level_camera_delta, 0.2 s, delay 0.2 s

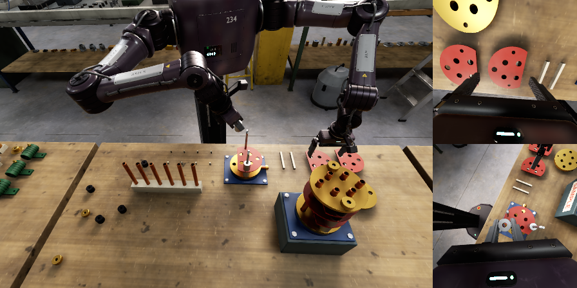R 58 511 547, 44 87 23, 44 0 -90, 24. L 413 667 530, 0 100 7, -100 0 3, 110. Base. Camera 736, -3 75 67, 100 4 0

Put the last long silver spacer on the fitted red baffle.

R537500508500494499476 L500500500500500500500 B500500500
